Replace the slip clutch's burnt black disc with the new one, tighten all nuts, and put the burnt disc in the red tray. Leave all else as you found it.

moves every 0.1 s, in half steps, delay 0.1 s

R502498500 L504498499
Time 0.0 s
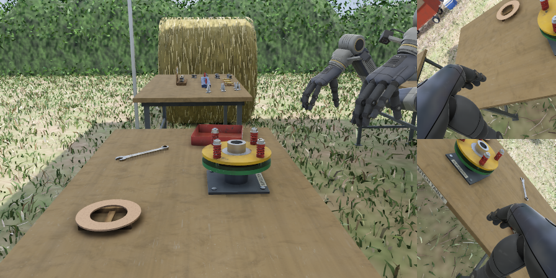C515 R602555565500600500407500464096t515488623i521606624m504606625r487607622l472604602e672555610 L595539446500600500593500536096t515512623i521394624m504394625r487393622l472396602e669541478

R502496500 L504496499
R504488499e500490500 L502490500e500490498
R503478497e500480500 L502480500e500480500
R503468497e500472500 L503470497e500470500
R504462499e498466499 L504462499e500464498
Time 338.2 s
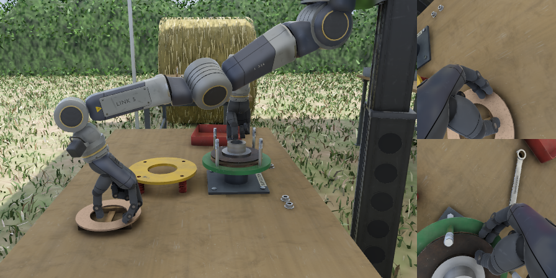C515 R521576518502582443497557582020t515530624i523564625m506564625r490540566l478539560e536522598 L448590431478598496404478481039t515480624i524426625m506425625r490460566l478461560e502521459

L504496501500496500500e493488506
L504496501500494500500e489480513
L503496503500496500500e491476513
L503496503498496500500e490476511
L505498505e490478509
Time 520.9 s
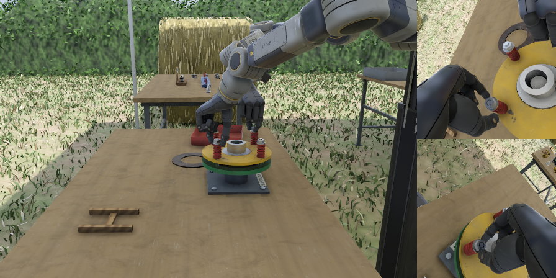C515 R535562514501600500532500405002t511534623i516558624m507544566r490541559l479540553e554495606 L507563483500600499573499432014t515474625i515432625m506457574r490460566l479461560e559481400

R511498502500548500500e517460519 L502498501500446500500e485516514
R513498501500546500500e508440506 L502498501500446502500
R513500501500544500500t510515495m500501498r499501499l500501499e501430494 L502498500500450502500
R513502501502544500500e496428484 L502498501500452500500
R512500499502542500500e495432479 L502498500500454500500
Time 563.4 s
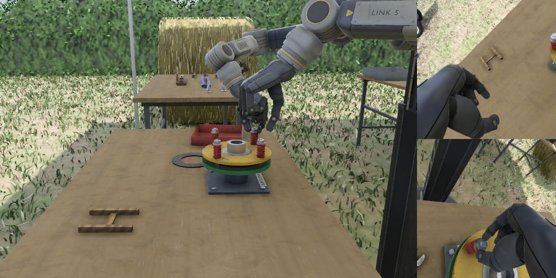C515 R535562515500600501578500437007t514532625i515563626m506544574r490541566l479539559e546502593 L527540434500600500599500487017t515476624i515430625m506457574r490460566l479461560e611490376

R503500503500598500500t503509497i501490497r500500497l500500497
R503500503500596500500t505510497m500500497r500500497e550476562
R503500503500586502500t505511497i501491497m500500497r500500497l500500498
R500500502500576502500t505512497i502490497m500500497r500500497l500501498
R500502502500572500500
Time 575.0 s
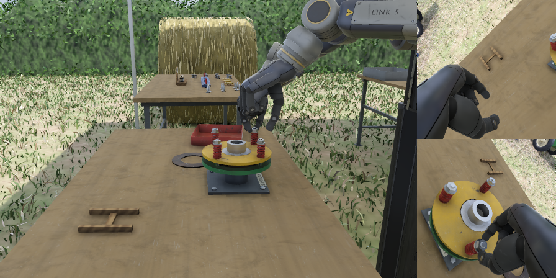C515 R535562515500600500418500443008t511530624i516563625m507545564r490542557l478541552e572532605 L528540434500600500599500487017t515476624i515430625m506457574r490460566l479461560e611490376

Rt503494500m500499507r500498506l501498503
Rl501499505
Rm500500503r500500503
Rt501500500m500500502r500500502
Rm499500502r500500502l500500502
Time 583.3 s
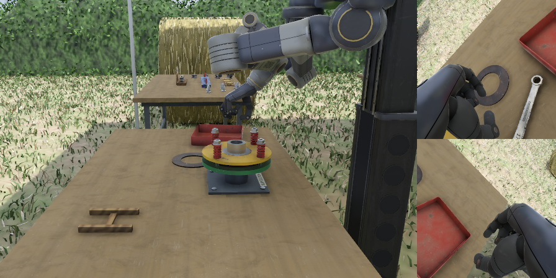C515 R519535635500600500402500479017t515524624i515570625m507544574r490541566l479539560e594532613 L525568553496600500599504486014t517474606i517432608m506457575r490460566l479461560e515508481

L514584505501434504500
L506574501501438504500
L501566498500444502500
L501542498500462500500
L501516498e515502513
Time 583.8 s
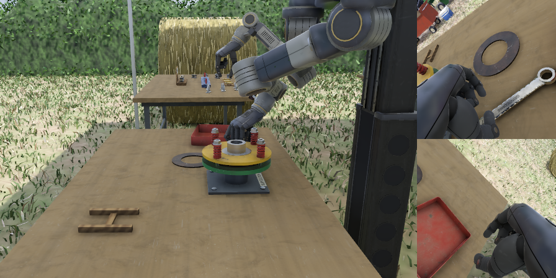C515 R519535635500600500402500479017t515524624i515570625m507544574r490541566l479539560e593532613 L528591554494600497590507544014t517474606i517432608m506457575r490460566l479461560e532523496

Le501494504
hold
hold
hold
hold
L501496498
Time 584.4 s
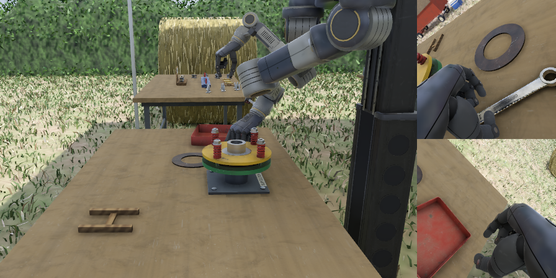C515 R519535635500600500402500479017t515524624i515570625m507544574r490541566l479539560e593532613 L528593554494600496587507549014t517474606i517432608m506457575r490460566l479461560e534523498

hold
L500498498
hold
hold
L503516497
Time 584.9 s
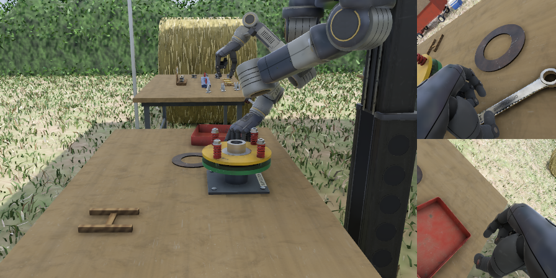C515 R519535635500600500402500479017t515524624i515570625m507544574r490541566l479539560e593532613 L527593554494600496587507549014t517474606i517432608m506457575r490460566l479461560e534523497

L505532495
L505532495
L503524497
L501520498
L501516498
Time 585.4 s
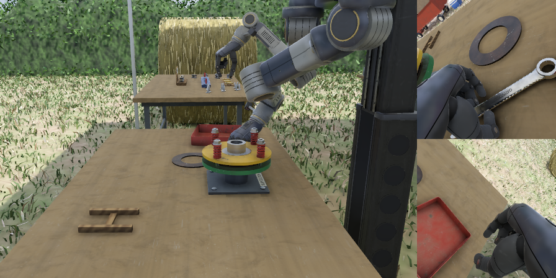C515 R519535635500600500402500479017t515524624i515570625m507544574r490541566l479539560e593532613 L528600554494600496587507549014t517474606i517432608m506457575r490460566l479461560e536526498

L501508498
hold
hold
Lt501497501i500504500
Lt501496501i500505500
Li501505500
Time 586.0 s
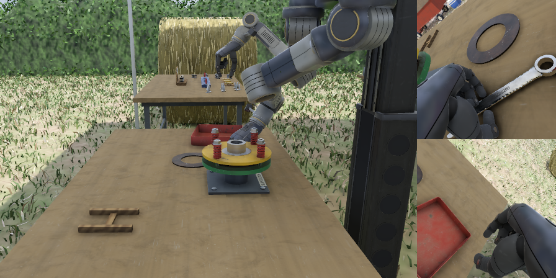C515 R519535635500600500402500479017t515524624i515570625m507544574r490541566l479539560e593532613 L528601554494600497587507549012t517472605i517435608m506457574r490460566l479461560e537527498

Li501505500
Lt501498501i500500499
Lt501498501i500499500
Lt500501500i500502499
Lt501499499i501506498m500500498r500499498l500499498
Lt501496498i501508497m500500497r500500497l500500497
Lt501495499m500500497r500500497
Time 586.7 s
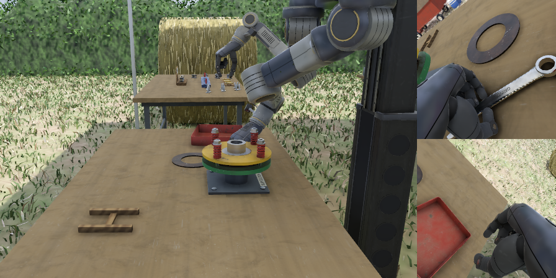C515 R519535635500600500402500479017t515524624i515570625m507544574r490541566l479539560e593532613 L528602554494600496587507549006t517469605i518439607m506456574r490460566l479461559e537527498

Lt501495499i501506498m500500497r500500497l501500497
L501494498m500500497r500500497
L501488498t500496499i501507498m500500497r500500497l501499498
L501482498m500500497r500500497l500500498
L501478498t500498499i501505498m500500497l500500498
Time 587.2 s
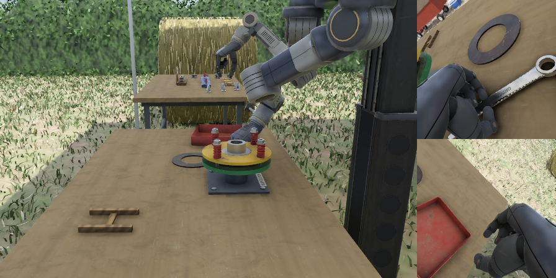C515 R519535635500600500402500479017t515524624i515570625m507544574r490541566l479539560e593532613 L528601554494600496587507549004t518467606i518440608m506456569r490460561l479460555e537527498

L501478498
L501480498i501504498r500498499l500499500e493484504
Le497488505
L502494500m500500501r500499501
hold
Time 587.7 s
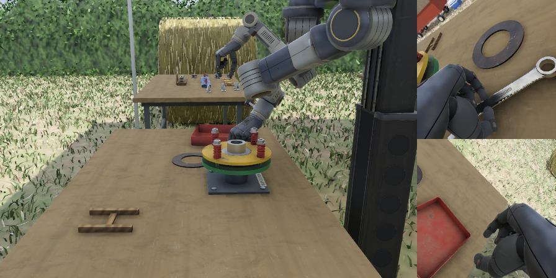C515 R519535635500600500402500479017t515524624i515570625m507544574r490541566l479539560e593532613 L528596554494600496587507549004t518468606i518440608m506456566r490459559l479460553e535524497

hold
Rt500503500i504496500m499495501r500498495l501499495 L501498498
Rm499500505
Ri504497500m499503508r500498495
Ri503499500m500503508r500499497
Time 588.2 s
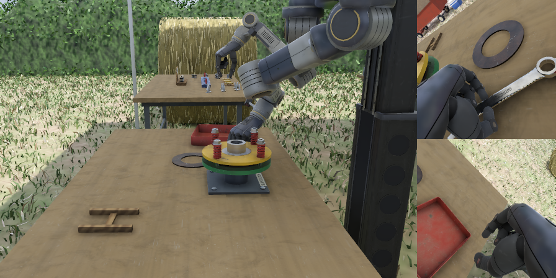C515 R519535635500600500402500479012t515526624i518567625m506541576r490539562l479538556e593532613 L528596554494600496587507549004t518468606i518440608m506456567r490459560l479459553e535524497

Rm500504508
Rm500504508
Rm499505508
Rm499506508
Rm500504507
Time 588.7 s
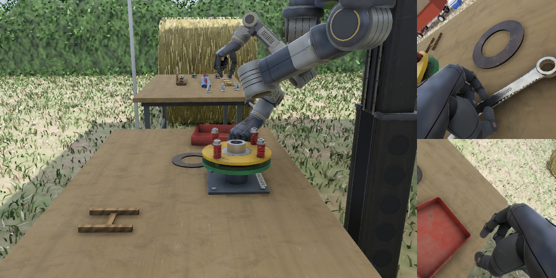C515 R519535635500600500402500479015t515527624i521566625m505548590r491538559l479538555e593532613 L528596554494600496587507549004t518468606i518440608m506456567r490459560l479459553e535524497

Rm500502505
Rm500501505
Rm500501504
Rm500501504
Rm500501504
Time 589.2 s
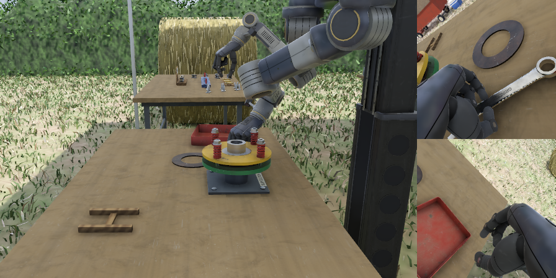C515 R519535635500600500402500479017t515527624i521566625m505552600r491538559l479538555e593532613 L528596554494600496587507549004t518468606i518440608m506456567r490459560l479459553e535524497

Rm500501504
R501498496m500501504
Rm500501504
Rm500501504
Rm500501504
Rm499501504 Lt499498498m500500501l500500501
Rm499502504 L501482498500504500500
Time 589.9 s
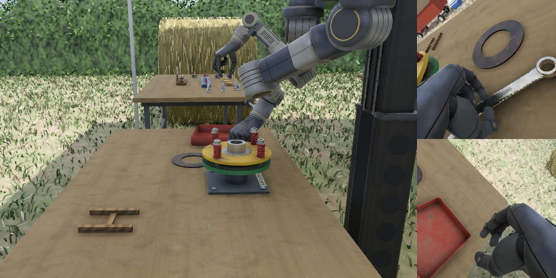C515 R519535635500600500402500479018t515527624i521566625m505555610r491538559l479538555e593532613 L528596554494600496587507549004t518468606i518440608m506456567r490459560l479459554e535524497

Rm500502504 L501454498500512500500
Rm500502504 L496430499500524500500
Rm500502504 L488414503500536500500e454456478
R498498482501506494500m500503504 L479412505500544500500t500497497i501505497m500499499r500499499l500500499e450448471
R489500453502520483500m500503504 L471418507502550500500e450448463
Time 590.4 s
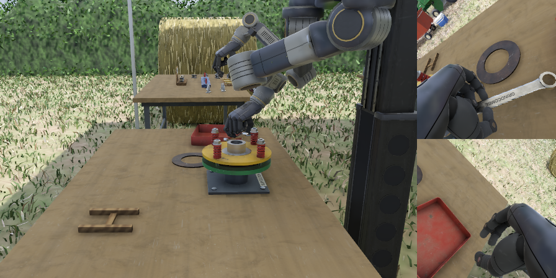C515 R519535634501600500402501480020t515527624i521566625m504558617r491538559l479538555e593533613 L526580554494600498596507529004t517467606i518440608m506456568r490459560l478459554e527518494

R480502425503532470500m500503504 L464424505502552500500t500494497i501508497m500500497r499499498l500499498e449448453
R471504404503542462500m500503504 L460428495500554500500t500493496m500500497r499499498e451450442
R467504397500548459500m500503503e435454536 L458432481500554500500e451450425
R468506395496550458500m500503503e428428544 L457436465500554500500e452452405
R471506396490550457500m500503503e424414541 L455438449500554500500t501493496m500499499r500500498l500500499e458456385
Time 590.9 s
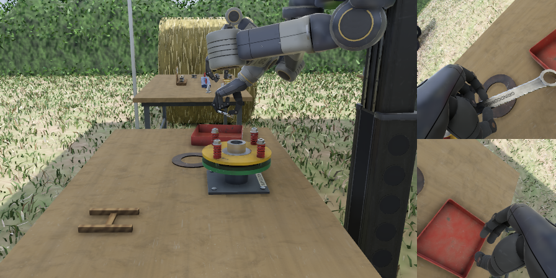C515 R512536611532595495407533514022t515527624i521566625m504563623r491538559l479538555e583526619 L514560553494600501597507478004t517467607i518441608m506456564r490457557l478458552e513504478

R473506397486550458500e416414529 L454442439500554502500e468460370
R473508397482550461500e417424514 L454452431500554500500e482466360
R473510399478550462500e422434502 L455462425500552500500e499476354
R473508399475550465500e431446494 L457474418502552500500e514484357
R474508401472550468500e442456491 L458490413500554498500e531488359
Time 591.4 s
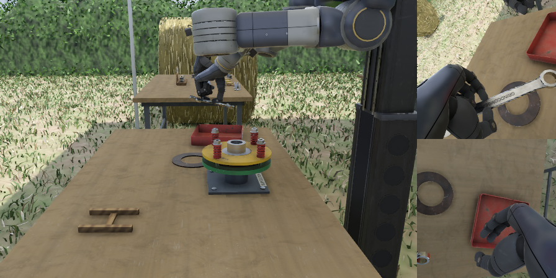C515 R505538582556572460441569542024t515527624i521566625m504566626r491538559l479538555e561504626 L501547535495600504574507433005t517468607i518441608m506455563r490457556l478458551e506494442

R477510405470548470500e459468491 L461498415500554500500e536486378
R481510412469546475500e469488491 L464500420500550500500e537480400
R482508416468544479500e481522490 L467502424500546500500e537494423
R484508417467542483500e489546488 L467502424500544500500e536522436
R484510415468542485500e497556488 L466502426500544500500e533544451
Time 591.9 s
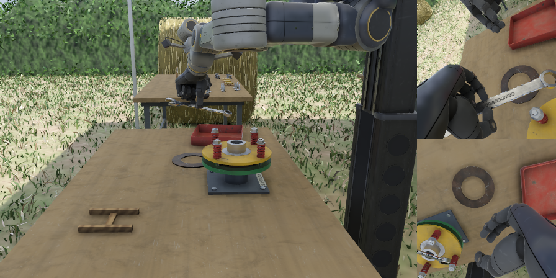C515 R497540555545541421480591536024t515527624i521566625m504566626r491538559l479538555e550499623 L490547513498600506536506407005t517468607i518441608m506455563r490457556l478458551e515490411

R484512409466542486500e504578483 L470502429500544500500e527548467
R484512401462544489500e513590478 L477502438502540500500e518540481
R487512402465540492500e517580477 L486500460502528500500
R492514407472532496500e510564475 L496498484
R498516414481522498500e498546476
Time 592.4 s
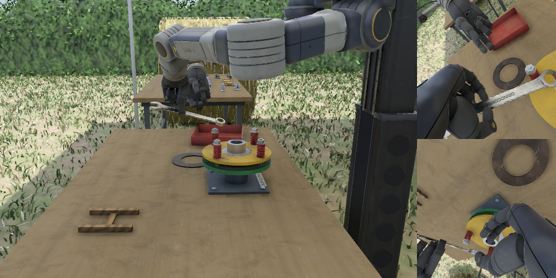C515 R491542529513507401500600507024t515527624i521566625m504566626r491538559l479538555e552519618 L483548498500600508504508400005t517468607i518441608m506455563r490457556l478458551e522500402

R501518419490514500500
R501518430496506501500
R504516439498502500500
R505510460
R504504485
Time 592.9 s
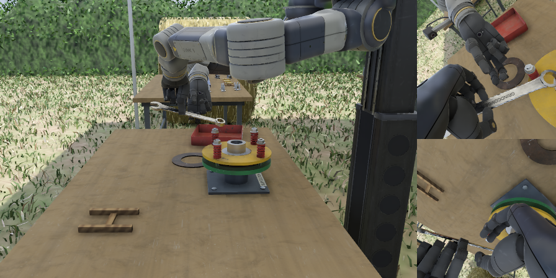C515 R491546509504499400501600500024t515527624i521566625m504566626r491538559l479538555e548528612 L483548498500600507504507400005t517468607i518441608m506455563r490457556l478458551e522500402

hold
hold
hold
hold
L501500498t502492495m500500499
R500500502 L501500498
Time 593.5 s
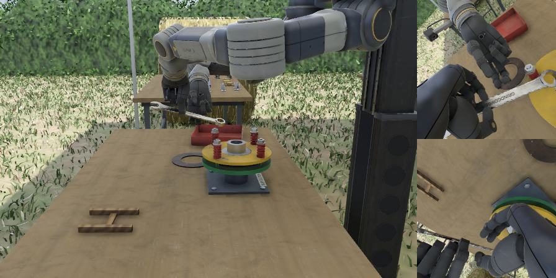C515 R491547509504500400500600500024t515527624i521566625m504566626r491538559l479538555e548529611 L483548498500600507504507400005t517468607i518441608m506455563r490457556l478458551e522500402

hold
hold
L502498500
hold
R504498499503500503500
R503496497513500511500
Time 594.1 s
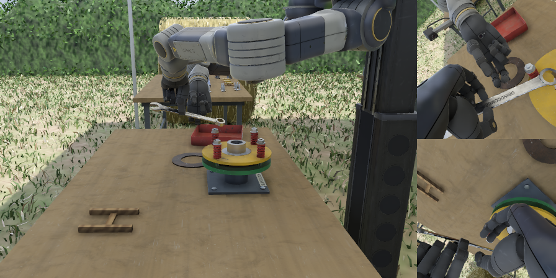C515 R491547509504500400500600500024t515527624i521566625m504566626r491538559l479538555e548529611 L483548498500600507504507400005t517468607i518441608m506455562r490457556l478458551e522500402

R504494493521502518500e476460512
R506494492524502521500
R506496492524502523500
R505496488522502523500
R504496483517502520500
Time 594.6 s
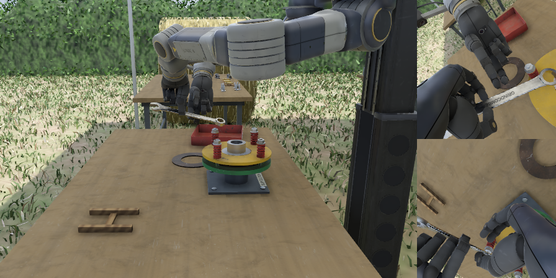C515 R491547507500520402482596520024t515527624i521566625m504566626r491538559l479538555e543520614 L483548498500600507504507400005t517468607i518441608m506455562r490457556l478458551e522500402

R504502472509500512500
R502508467503500505500
R503508468
R503506477
R503502487
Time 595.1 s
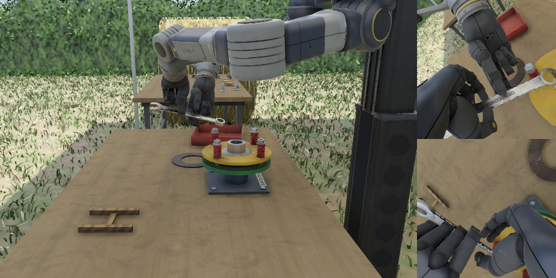C515 R491548500498527404475593526024t515527624i521566625m504566626r491538559l479538555e536517610 L483548498500600507504507400005t517468607i518441608m506455562r490457556l478458551e522500402

hold
hold
Rt500502500i500498500m500497500
Rt500511500i500493500m499493501
Rm499493501
Rt500507500i500493500m500491499
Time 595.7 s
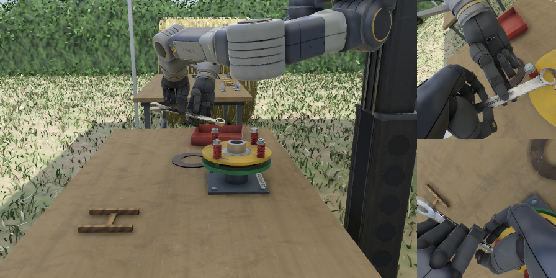C515 R491549499498526404475593526013t515533624i521562625m504561626r491538559l479538555e535518609 L483548498500600507504507400005t517468607i518441608m506455562r490457556l478458551e522500402

Ri500492499
hold
Rt500501501i500495499m500497499 Lt501492494i501506498
Rt500503500i499493497m500497499
Rt501505500i499491496m500497499
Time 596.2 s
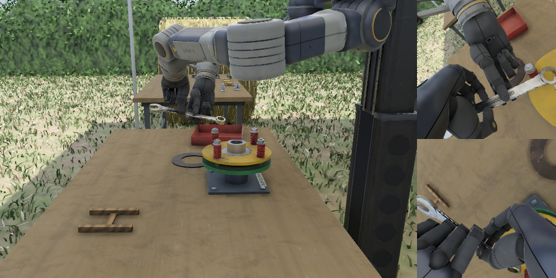C515 R491549499498527404475593526003t515536625i521554625m504554625r491538559l479538555e535518609 L483548498500600507504507400005t517467607i518441609m506455562r490457556l478458551e522500402

Rt501506499i499490496
Rt501508497i499489495m501499500
Rt501510496i499488495m501501500
L502500500t501494497i501506498
Lt500498499i500502499
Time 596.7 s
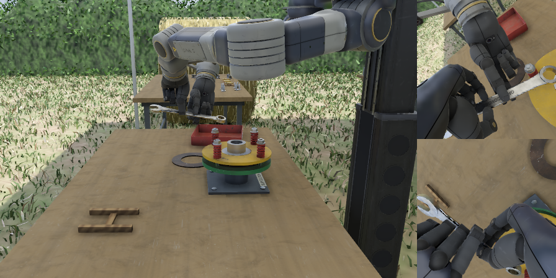C515 R491549499498526404475593526002t515536625i520552624m505554625r491538559l479538555e535518609 L483548498500600507504507400005t518467607i518440609m506455562r490457556l478458551e522500402

Rt501503499i502499499m499501500 Lt500501500i500499500
Rt501504499i502498499 Lt500502500i500498500
Rt501506499i502497499 Lt500503500i500496500
Rt500507499i500494498 Lt500505501i500496500
Ri498491497 Lt499507501i499492499m500501505r500500503l501502502
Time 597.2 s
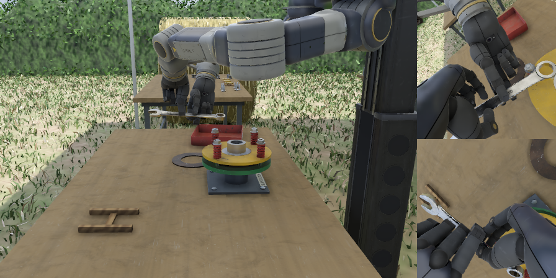C515 R491549499498527404475593526003t516537625i523555625m504555625r491538559l479538555e535518609 L483548498500600507504507400009t518470607i518437609m506455562r490457556l478458551e522500402

Rt498507498i497489496 Lm500502507r500501504l501502503
Lt500502499m500502507r500502507l501501505
Lm500500506r500501504l500501504
Lm500500505r500499503
Lr500500502l500500502
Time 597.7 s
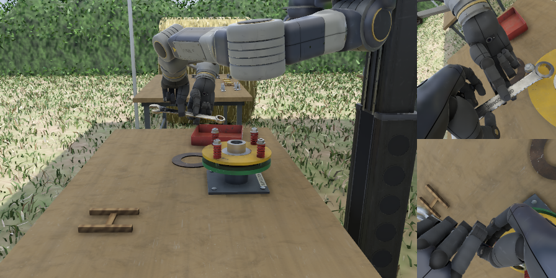C515 R491549499498527404475593526002t514537625i521553625m504555625r491538559l479538555e535518609 L483548498500600507504507400017t517476607i517430608m506457572r490459563l478461557e522500402

L502496500r500500502l501500502
L502476500
L503456497499498502500r500501501l501500502
L507448480498488500500r500501501l500500501
L512450456500474500500e535460457
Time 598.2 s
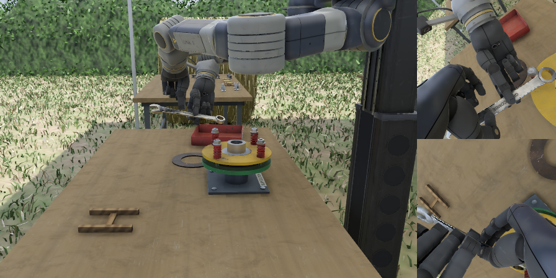C515 R491549499498527404475593526002t514537625i521553625m504555625r491538559l479538555e535518609 L483542497499600507506507400017t517476607i517430608m506457574r490459565l479461559e522498402

L515466428498458500500
L519484407498446499500
L521492398498442499500e589460435
L521492398498440499500e595452444
L520492403498440499500e594452456
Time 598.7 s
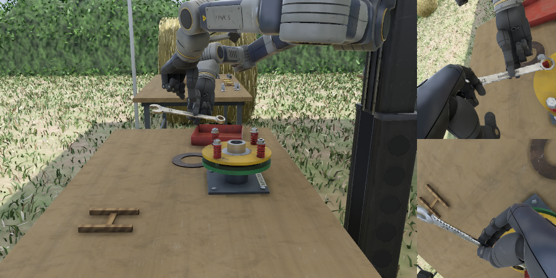C515 R491549499498527404475593526002t514537625i521553625m504555625r491538559l479538555e535518609 L487535474497600504549505413017t517476607i517430608m506457574r490460566l478461560e540487385

L520492403497440497500e591458468
L520490403497440497500e589460476
L519492401497442497500
L517492401499442496500e577496487
L516492406499442496500e568500492
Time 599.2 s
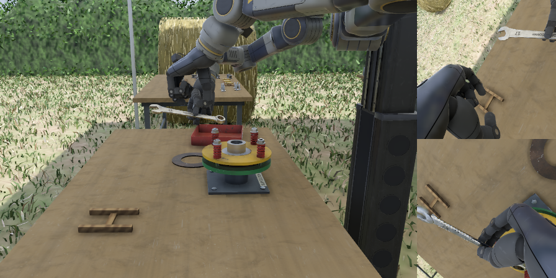C515 R491549499498527404475593526002t514537625i521553625m504555625r491538559l479538555e535518609 L492534446499600501589502454017t517476607i517430608m506457574r490460566l478461560e567475376

L516494420498452499500
L512494439498464499500
L507496469500480498500
hold
hold
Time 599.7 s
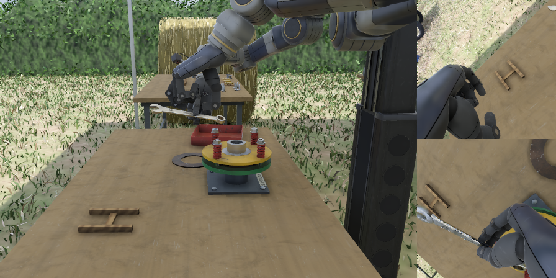C515 R491549499498527404475593526002t514537625i521553625m504555625r491538559l479538555e535518609 L494532430500600501599500487017t517476607i517430608m506457574r490460566l478461560e581475375

hold
hold
hold
L505498503
hold
hold
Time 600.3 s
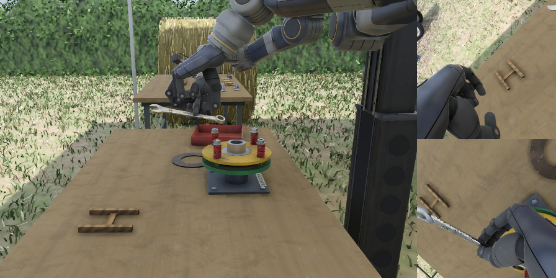C515 R491549499498527404475593526002t514537625i521553625m504555625r491538559l479538555e535518609 L494532430500600500599500486017t517476607i517430608m506457574r490460566l478461560e581474375

L502498501
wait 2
R506506534499476494500
R510512567495452487500
R511512588489438482500
R515514595488428478500
R517514597490424476500
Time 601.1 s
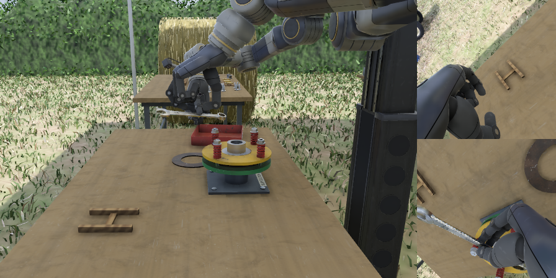C515 R494551511529522407477596516002t514537625i521553625m504555625r491538559l479538555e539518612 L495532430500600500599500486017t517476607i517430608m506457574r490460566l478461560e581474375

R519514594492422475500
R520514592496422474500e434472458
R524514589500424475500e427452454
R521516579503434479500e430444451
R520518567504442481500e435440446
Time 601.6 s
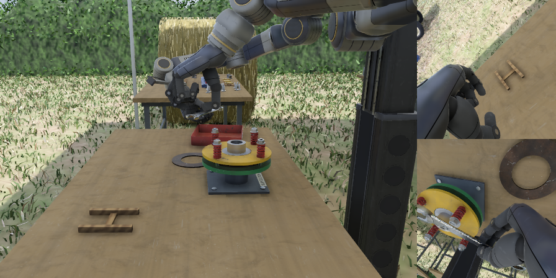C515 R501555538586502449496600499002t514537625i521553625m504555625r491538559l479538555e525513604 L494532430500600500599500486017t517476607i517430608m506457574r490460566l478461560e581474375

R516526550505454486500e443448444
R509536520502474493500e467482457
R506534501501490498500
R506518499
hold
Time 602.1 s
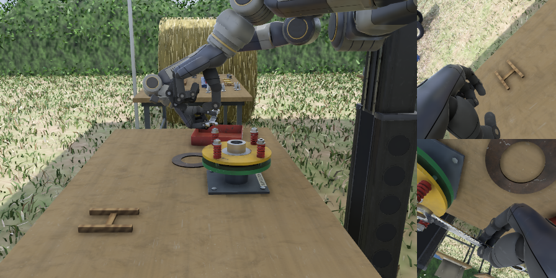C515 R505562549598492480508600502002t514537625i521553625m504555625r491538559l479538555e514505592 L494532430500600500599500486017t517476607i517430608m506457574r490460566l478461560e581474375

hold
hold
R504502491499498502500
R505504480499498504500
R506504476
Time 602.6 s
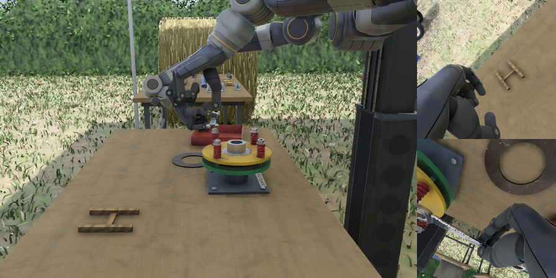C515 R505563549598493481507600502002t514537625i521553625m504555625r491538559l479538555e514505592 L494532430500600500599500486017t517476607i517430608m506457574r490460566l478461560e581474375

R507502478
R507500478
R505498480
R503498489
hold
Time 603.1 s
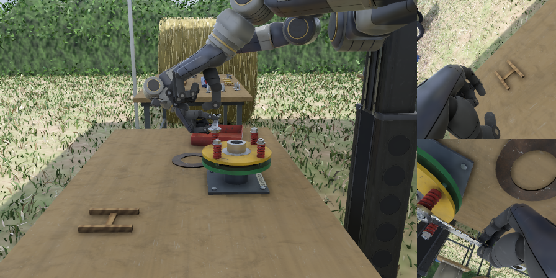C515 R506564542598494481506600502002t513537625i521553625m504555625r491538559l479538555e513506590 L494532430500600500599500486017t517476607i517430608m506457574r490460566l478461560e581474375

hold
hold
Rt505513495i500495497m501492495
Rt507518492m501489493
Rt507518493m501487492
Rt507517493
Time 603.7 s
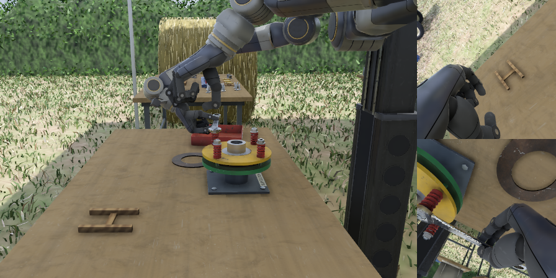C515 R506564542598494481506600502001t514538624i521554624m504554624r491538559l479538555e513506590 L494532430500600500599500486017t517476607i517430608m506457574r490460566l478461560e581474375

Rm501487492
hold
Rt505517494
hold
hold
R517500496500514500500e514496523
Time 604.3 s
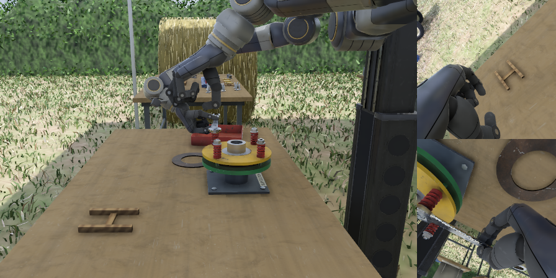C515 R506564542598494481506600502000t515538624i521553624m508553623r491538559l479538555e513506590 L494532430500600500599500486017t517476607i517430608m506457574r490460566l478461560e581474375

R533500498500530500500
R538498497500536502500
R540498494500536502500
R539498491500536500500
R538498487500536500500
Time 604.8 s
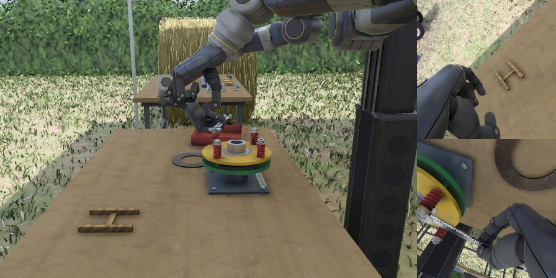C515 R513564542591495458506600500000t515538624i521553624m508553623r491538559l479538555e523506604 L495532430500600500599500486017t517476607i517430608m506457574r490460566l478461560e581474375

R537498485500536500500e559500549
R537498483500536500500
R535498481500536500500
R534500477500536500500
R533500475500536500500
